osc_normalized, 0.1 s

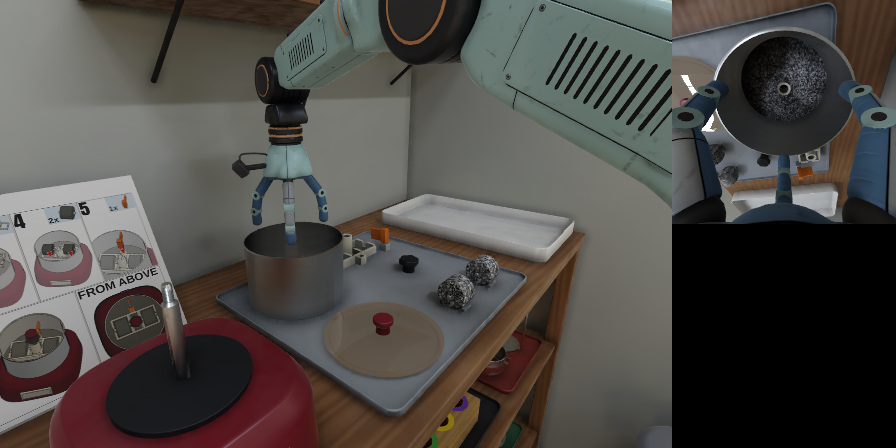R 602 -248 161, 1 0 -100, 64 -77 1, 133, tips 0 -75 147, 64 37 147, -64 37 147. Base. Camera 166 258 385, 52 -79 -33, -84 -54 -2

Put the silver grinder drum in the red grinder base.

[-0.003, -0.006, -0.037, 0.000, 0.000, 0.000, -0.88, 0.000, 0.000, 0.000, 0.000, 0.000, 0.000, 0.000, 0.000, 0.000, 0.000, 0.000, 0.000]
